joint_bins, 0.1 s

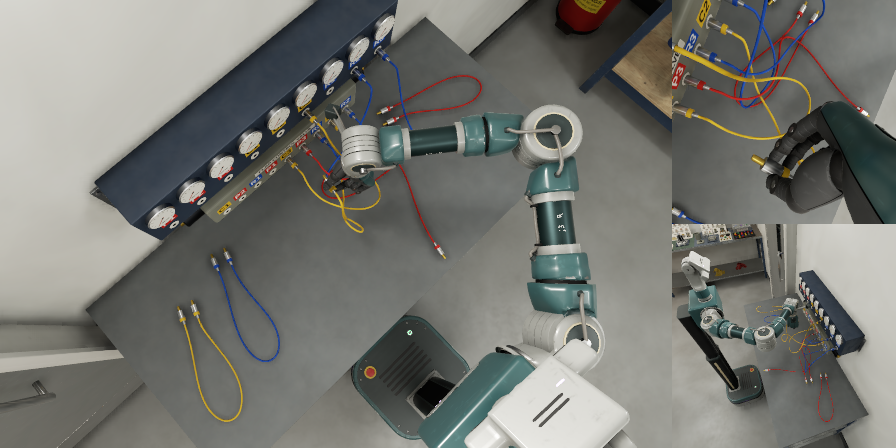R joints 101 44 -104 96 -85 79 -25, 572 -122 307, 20 61 -77, -14 -76 -63, 10, tips 15 29 124, 23 54 125, 4 54 124, -10 42 56, -22 42 51. Torso joints 867. Base. Camera 330 98 1322, 16 -15 -97, -69 -73 0

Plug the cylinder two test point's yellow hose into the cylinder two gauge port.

128 122 131 115 132 131 115 0 128 128 128 128 128 128 128 128 128 128 128 128 128 128 128 128 128 128 128
